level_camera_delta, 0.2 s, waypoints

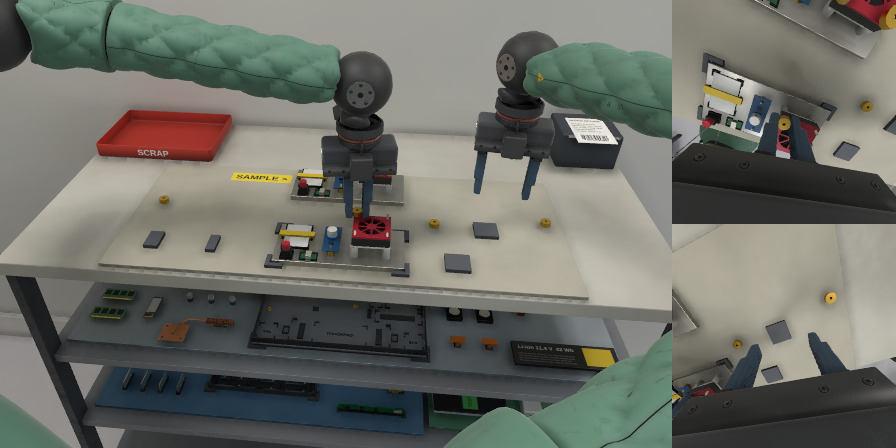R 275 475 779, 0 100 0, 97 0 -23, 66. L 37 495 745, 0 100 0, 100 0 7, 16. Camera 569, 0 58 82, 100 -1 0

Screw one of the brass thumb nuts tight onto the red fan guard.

R500500500500500500500 L501500500500557500491
